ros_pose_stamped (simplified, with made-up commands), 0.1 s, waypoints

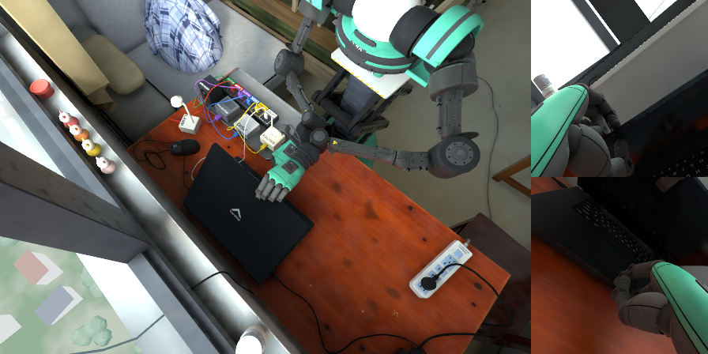R 535 105 16, 29 2 -96, 95 10 29, 0, tips 33 78 94, 27 94 125, 5 40 64, -10 38 59, -22 37 55. L 668 170 172, 71 8 -70, -70 -7 -71, 6, tips 17 -32 106, 18 -60 107, 6 -47 73, -10 -40 64, -21 -39 58. Base. Camera 805 384 878, -24 -33 -91, -77 64 -3
right_pose: {position: {x: 0.5351, y: 0.1052, z: 0.0165}, orientation: {x: 0.663, y: 0.735, z: 0.103, w: 0.101}}
right_gripper: {position: 0.0000}
right_thumb: {thumb_x: 0.0326, thumb_y: 0.0778, thumb_z: 0.0944}
right_index: {index_x: 0.0273, index_y: 0.0945, index_z: 0.1255}
right_middle: {middle_x: 0.0053, middle_y: 0.0403, middle_z: 0.0639}
right_ring: {ring_x: -0.0096, ring_y: 0.0376, ring_z: 0.0589}
right_little: {little_x: -0.0219, little_y: 0.0373, little_z: 0.0545}
left_pose: {position: {x: 0.6684, y: 0.1697, z: 0.1720}, orientation: {x: -0.686, y: 0.617, z: -0.259, w: 0.288}}
left_gripper: {position: 0.0065}
left_thumb: {thumb_x: 0.0169, thumb_y: -0.0320, thumb_z: 0.1061}
left_index: {index_x: 0.0183, index_y: -0.0600, index_z: 0.1068}
left_middle: {middle_x: 0.0059, middle_y: -0.0468, middle_z: 0.0730}
left_ring: {ring_x: -0.0096, ring_y: -0.0402, ring_z: 0.0639}
left_little: {little_x: -0.0211, little_y: -0.0391, little_z: 0.0582}
base: {forward: 0.0000, left: 0.0000, turn_left: 0.000}

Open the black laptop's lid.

right_pose: {position: {x: 0.5364, y: 0.1033, z: 0.0147}, orientation: {x: 0.663, y: 0.735, z: 0.101, w: 0.099}}
right_thumb: {thumb_x: 0.0329, thumb_y: 0.0773, thumb_z: 0.0945}
right_index: {index_x: 0.0273, index_y: 0.1017, index_z: 0.1239}
right_middle: {middle_x: 0.0054, middle_y: 0.0403, middle_z: 0.0638}
right_ring: {ring_x: -0.0097, ring_y: 0.0376, ring_z: 0.0589}
right_little: {little_x: -0.0214, little_y: 0.0372, little_z: 0.0544}
left_pose: {position: {x: 0.6714, y: 0.1354, z: 0.1673}, orientation: {x: -0.686, y: 0.617, z: -0.256, w: 0.288}}
left_gripper: {position: 0.0093}
left_thumb: {thumb_x: 0.0175, thumb_y: -0.0294, thumb_z: 0.1068}
left_index: {index_x: 0.0178, index_y: -0.0639, index_z: 0.1076}
left_middle: {middle_x: 0.0059, middle_y: -0.0421, middle_z: 0.0743}
left_ring: {ring_x: -0.0106, ring_y: -0.0403, ring_z: 0.0668}
left_little: {little_x: -0.0210, little_y: -0.0392, little_z: 0.0593}
base: {forward: 0.0000, left: -0.0004, turn_left: -0.001}
